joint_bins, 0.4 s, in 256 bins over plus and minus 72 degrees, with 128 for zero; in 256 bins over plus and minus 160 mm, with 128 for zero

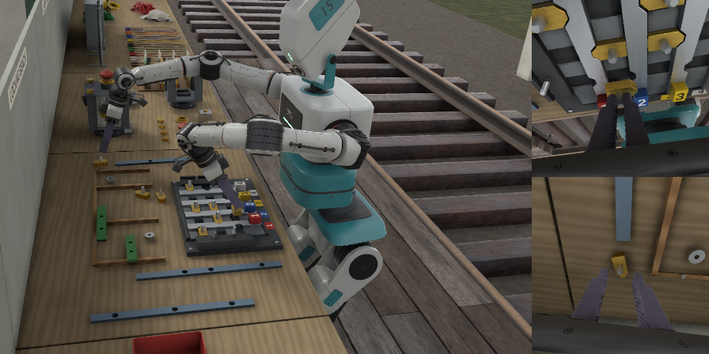R joints 102 34 -118 47 -73 66 17, 685 -379 74, 29 -4 -96, 12 99 0, 38. L joints 110 22 -117 95 136 -87 57, 324 98 83, -54 3 -84, -5 -100 0, 11. Torso joints 282. Base. Camera 729 1620 953, -27 -85 -44, -96 27 7

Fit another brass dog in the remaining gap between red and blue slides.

121 125 129 121 128 123 124 75 123 127 126 127 125 132 126 0 129 128 128 128
